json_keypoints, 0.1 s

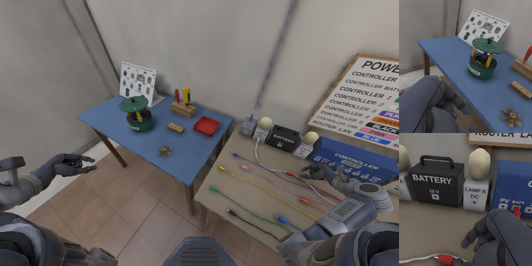R 427 -513 66, 34 46 -82, 80 -60 0, 8, tips 15 31 124, 15 63 126, 6 43 74, -10 40 66, -21 39 59. L 359 381 261, 45 -56 -70, -78 -62 0, 9, tips 15 -30 124, 15 -64 126, 7 -44 74, -10 -40 66, -21 -39 59. Base. Head 0 46. Camera 111 0 673, 70 0 -72, 0 -100 0
{"right": {"points": [386.7, -567.8, 165.0, 416.3, -504.5, 66.5, 438.6, -521.1, 66.4], "thumb": [15.0, 30.6, 124.3], "index": [15.2, 63.3, 125.5], "middle": [6.5, 43.3, 74.0], "ring": [-9.6, 40.5, 65.8], "little": [-21.2, 39.2, 59.4]}, "left": {"points": [305.5, 448.8, 344.6, 347.7, 372.2, 261.1, 370.6, 390.4, 261.2], "thumb": [15.3, -29.7, 124.2], "index": [15.1, -64.4, 125.8], "middle": [6.7, -43.5, 74.1], "ring": [-9.6, -40.0, 65.7], "little": [-21.0, -38.6, 59.4]}, "base": [0.0, 0.0, 0.000], "head": [-0.001, 0.799]}

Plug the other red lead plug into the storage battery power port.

{"right": {"points": [402.0, -556.5, 145.0, 429.9, -491.9, 47.1, 449.5, -504.9, 47.0], "thumb": [15.4, 34.3, 123.4], "index": [15.6, 59.6, 124.5], "middle": [6.4, 43.4, 73.8], "ring": [-9.7, 40.6, 65.2], "little": [-20.9, 39.4, 59.7]}, "left": {"points": [305.9, 448.8, 344.3, 348.1, 372.2, 260.9, 371.1, 390.4, 260.9], "thumb": [16.1, -29.9, 124.2], "index": [15.0, -64.2, 125.7], "middle": [6.6, -43.5, 73.6], "ring": [-9.7, -39.9, 65.7], "little": [-20.7, -38.7, 59.4]}, "base": [0.0, -0.1, 0.000]}
